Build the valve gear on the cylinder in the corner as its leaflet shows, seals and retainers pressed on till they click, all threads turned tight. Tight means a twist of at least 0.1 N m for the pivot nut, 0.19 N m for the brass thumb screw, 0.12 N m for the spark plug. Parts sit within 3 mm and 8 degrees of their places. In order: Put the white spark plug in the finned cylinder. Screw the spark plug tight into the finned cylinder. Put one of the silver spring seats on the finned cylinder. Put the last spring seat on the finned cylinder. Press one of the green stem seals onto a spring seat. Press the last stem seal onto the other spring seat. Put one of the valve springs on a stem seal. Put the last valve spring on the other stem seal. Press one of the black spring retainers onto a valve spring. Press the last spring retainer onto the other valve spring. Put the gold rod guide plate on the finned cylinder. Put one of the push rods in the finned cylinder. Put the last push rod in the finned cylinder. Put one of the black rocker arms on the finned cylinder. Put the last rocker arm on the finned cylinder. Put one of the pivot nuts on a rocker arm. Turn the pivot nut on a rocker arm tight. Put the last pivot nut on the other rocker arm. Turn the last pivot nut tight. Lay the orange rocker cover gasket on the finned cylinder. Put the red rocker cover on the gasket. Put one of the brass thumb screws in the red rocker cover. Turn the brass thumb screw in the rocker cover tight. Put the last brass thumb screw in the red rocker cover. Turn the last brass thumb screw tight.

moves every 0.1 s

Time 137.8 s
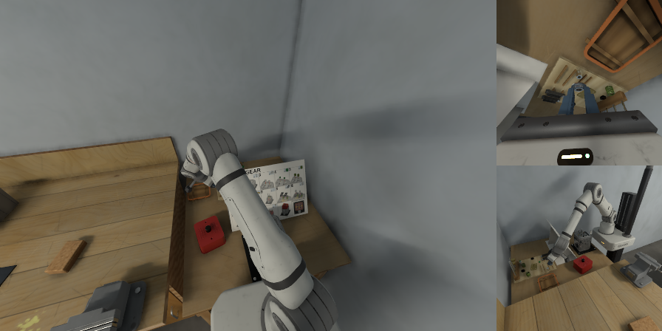C539 R449671410529587539423497564018e476559332

R504473442490524506500
R508474442490527506500
R512474443490530505500
R517474444490533504500
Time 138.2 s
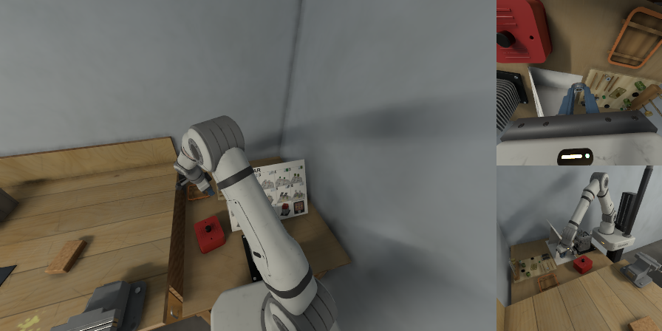C539 R452660386531594516452501588018e481547321

R522474446491536503500
R530475449491538501500
R536476452491540499500
R541478457491541496500
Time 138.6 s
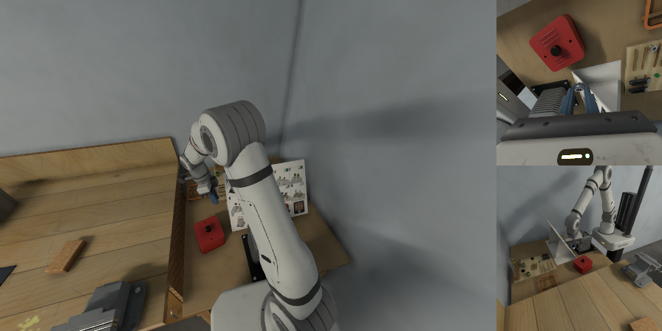C539 R463650364529595488504511599018e491537313

R546480461491541494500
R551482467492541491500
R555484471492540489500
R558486476493538488500
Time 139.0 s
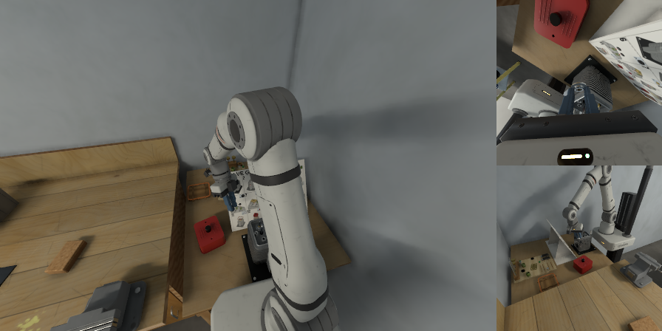C539 R484642350524589462559518579018e504530309

R559489480493536487500
R560491484494533485500
R559495487494529485500
R551499491495524487500
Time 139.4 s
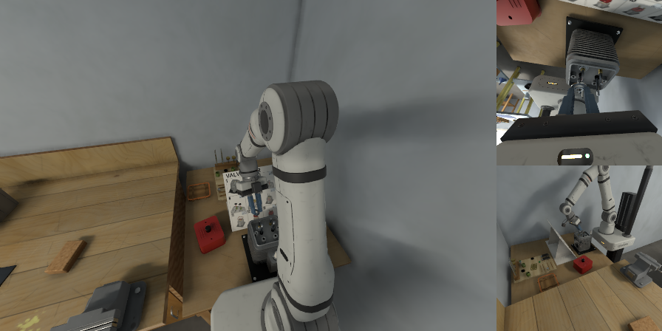C539 R508638342517581444591508540018e515528308

R541503495496518490500
R524509498498510493500
R511514499
R503510500500501499500
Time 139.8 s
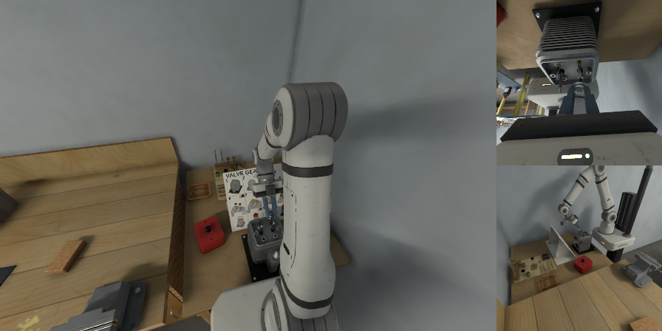C539 R520642341515578439597500524018e520530312

R501504500
hold
hold
R501502501
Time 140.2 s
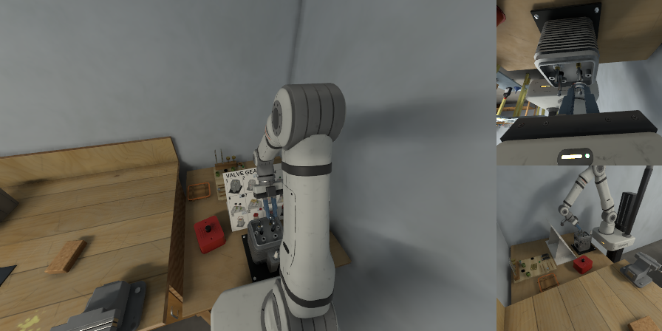C539 R520643341514578439597500523018e520530313

R502506502500500499500
R501510501
R500513500
R500518500
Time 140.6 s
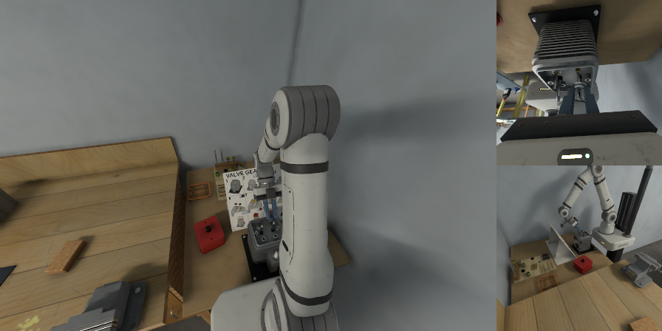C539 R520647341515577439597499523018e519532316

R500521500
R500519500
R500515500
R500512500
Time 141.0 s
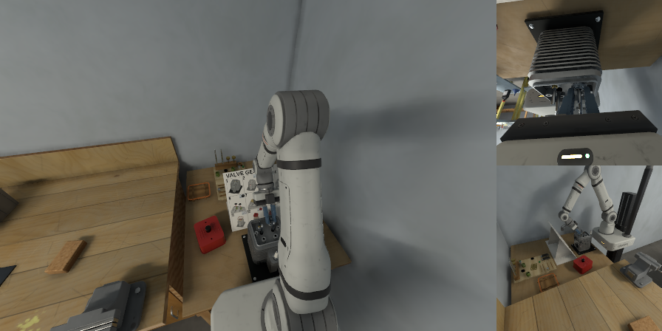C539 R520655341515577439597499523018e519535322

R500509500
hold
hold
hold
R500500500500500500510
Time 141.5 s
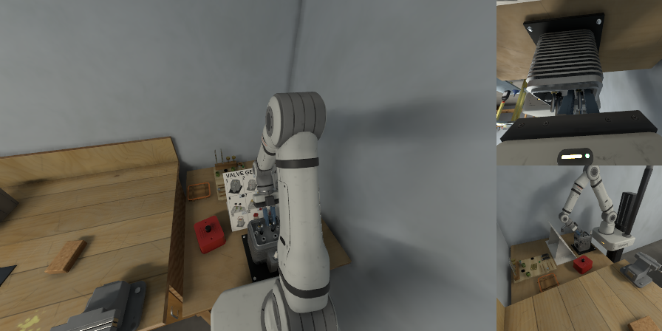C539 R520657341515578439597499523018e519536323

R500500500500500500508
hold
hold
hold
